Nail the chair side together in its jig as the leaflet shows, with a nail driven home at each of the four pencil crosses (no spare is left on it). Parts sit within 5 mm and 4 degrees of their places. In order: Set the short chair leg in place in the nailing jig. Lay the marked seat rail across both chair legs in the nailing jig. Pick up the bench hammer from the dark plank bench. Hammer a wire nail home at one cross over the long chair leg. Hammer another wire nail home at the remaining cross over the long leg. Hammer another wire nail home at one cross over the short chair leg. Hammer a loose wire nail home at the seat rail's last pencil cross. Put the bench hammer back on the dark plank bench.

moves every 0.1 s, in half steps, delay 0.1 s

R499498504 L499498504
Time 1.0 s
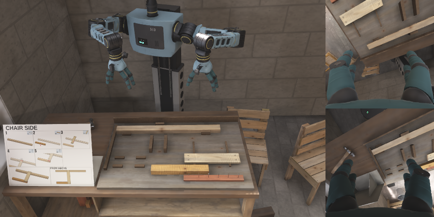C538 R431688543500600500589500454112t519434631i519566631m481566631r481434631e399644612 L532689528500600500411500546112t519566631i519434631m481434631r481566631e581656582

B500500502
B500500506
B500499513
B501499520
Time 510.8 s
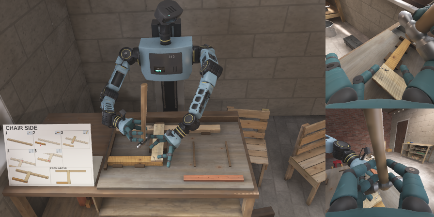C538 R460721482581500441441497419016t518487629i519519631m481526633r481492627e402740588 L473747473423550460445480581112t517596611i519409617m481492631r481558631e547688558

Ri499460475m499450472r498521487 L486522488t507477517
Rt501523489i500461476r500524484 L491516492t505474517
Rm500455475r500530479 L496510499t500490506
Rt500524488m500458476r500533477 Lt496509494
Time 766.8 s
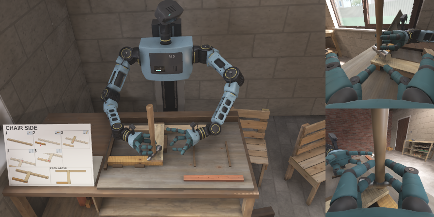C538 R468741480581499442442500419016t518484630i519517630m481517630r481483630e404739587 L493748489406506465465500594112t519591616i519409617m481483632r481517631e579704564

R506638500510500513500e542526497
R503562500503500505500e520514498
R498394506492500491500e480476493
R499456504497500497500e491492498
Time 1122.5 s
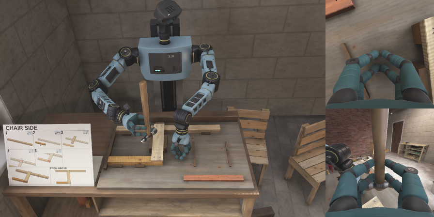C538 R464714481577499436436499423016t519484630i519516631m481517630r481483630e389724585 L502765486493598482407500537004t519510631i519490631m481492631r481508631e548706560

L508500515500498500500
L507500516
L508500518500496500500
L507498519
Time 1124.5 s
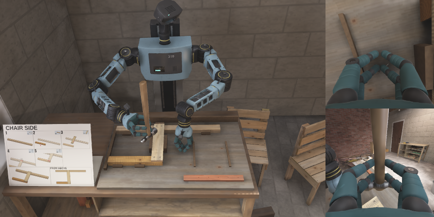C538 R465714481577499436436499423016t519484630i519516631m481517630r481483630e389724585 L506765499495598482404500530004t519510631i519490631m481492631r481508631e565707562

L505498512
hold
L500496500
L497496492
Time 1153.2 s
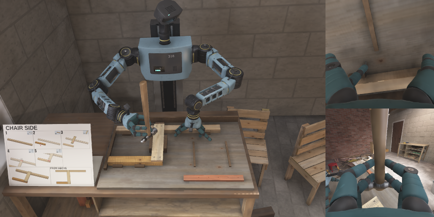C538 R465714481577499436436499423016t519484630i519516631m481517630r481483630e389724585 L520764517499600497404500527112t519591616i519407614m481463631r481592615e580707568

Ri501463477m501464478r501538476 L500498503
Ri501463477m501464478r501538475
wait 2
L500500503
L500502503
hold
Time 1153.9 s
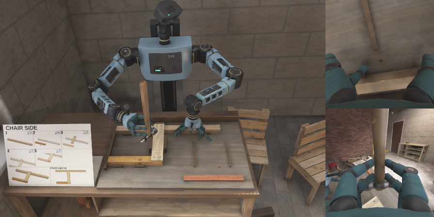C538 R465714481577499436436499423016t519484630i519516631m481517630r481483630e389724585 L520764517499600497404500527112t519591616i519407614m481463631r481592615e580707568

hold
L502500501
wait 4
L500500503
hold
hold
hold
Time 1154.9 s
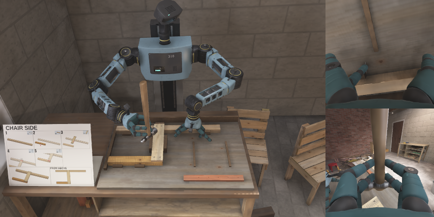C538 R465714481577499436436499423016t519484630i519516631m481517630r481483630e389724585 L520765517499600497404500527112t519591616i519407614m481463631r481592615e580708568

hold
hold
L500500503
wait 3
L500498500
L500498497
L498498493
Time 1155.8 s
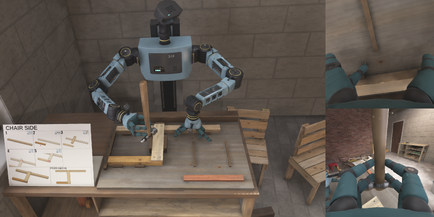C538 R465714481577499436436499423016t519484630i519516631m481517630r481483630e389724585 L520765517499600497404500527112t519591616i519407614m481463631r481592615e580708568

L498498490
L498498490
L498498490
L497498492
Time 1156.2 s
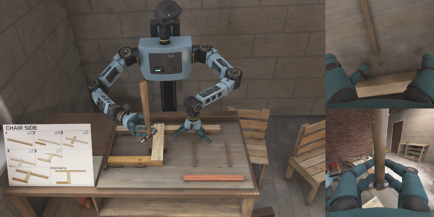C538 R465714481577499436436499423016t519484630i519516631m481517630r481483630e389724585 L520765515499600497404500527112t519591616i519407614m481463631r481592615e578708567

L497498492
L498498490
L498498490
L496498489
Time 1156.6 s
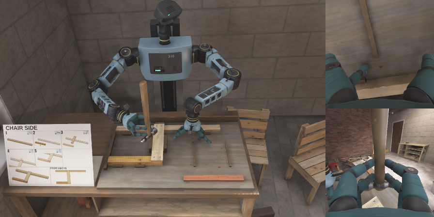C538 R465714481577499436436499423016t519484630i519516631m481517630r481483630e389724585 L519765513499600497404500527112t519591616i519407614m481463631r481592615e577708566

L495498490
L498498490
L498498493
hold
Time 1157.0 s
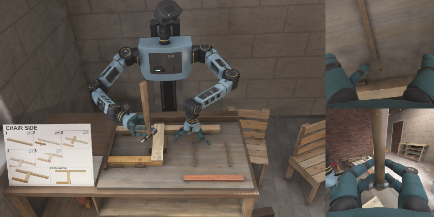C538 R465714481577499436436499423016t519484630i519516631m481517630r481483630e389724585 L518765511499600497404500527112t519591616i519407614m481463631r481592615e575707565

hold
hold
L502496504
L503496508
L504496517
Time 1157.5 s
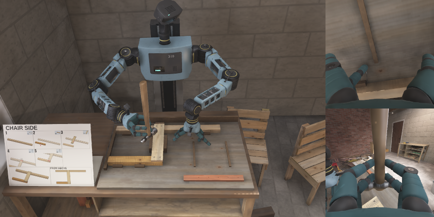C538 R465714481577499436436499423016t519484630i519516631m481517630r481483630e389724585 L518765510499600497404500527112t519591616i519407614m481463631r481592615e575707565

L506496524
L508498528
L509498529
L508498528
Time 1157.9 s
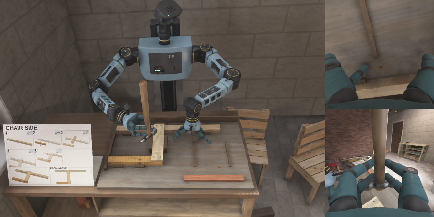C538 R465714481577499436436499423016t519484630i519516631m481517630r481483630e389724585 L519765513499600496404500527112t519591616i519407614m481463631r481592615e577707566

L509498523
L505500515
hold
hold
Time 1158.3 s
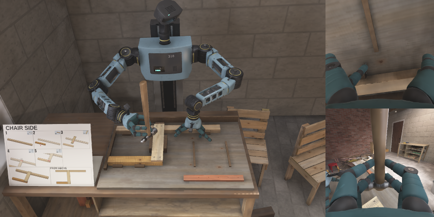C538 R465714481577499436436499423016t519484630i519516631m481517630r481483630e389724585 L520765517499600496404500527112t519591616i519407614m481463631r481592615e580707568

L500498503
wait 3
L500500503
L500502503
hold
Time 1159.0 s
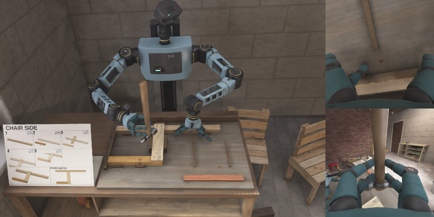C538 R465714481577499436436499423016t519484630i519516631m481517630r481483630e389724585 L520765517499600497404500527112t519591616i519407614m481463631r481592615e580707568

hold
hold
L500500503
hold
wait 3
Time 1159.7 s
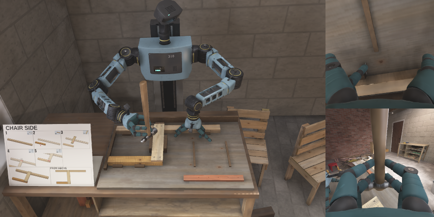C538 R465714481577499436436499423016t519484630i519516631m481517630r481483630e389724585 L520765517499600497404500527112t519591616i519407614m481463631r481592615e580708568

hold
hold
L500500503
hold
